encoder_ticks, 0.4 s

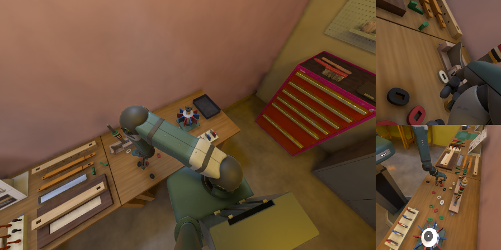R joints -45 67 109 -34 -8, 410 359 62, 7 -5 -100, 63 78 1, 25, tips 16 19 106, 16 74 108, 6 43 74. Torso joints 780. Base. Camera 5 150 978, 50 -18 -84, -33 -94 0
1541,2809,3292,1663,1957,25,16,19,106,16,74,108,6,43,74,780,0,0,2048

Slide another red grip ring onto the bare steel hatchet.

1491,2886,3338,1523,1796,25,16,19,106,16,75,108,6,43,74,780,0,0,2048
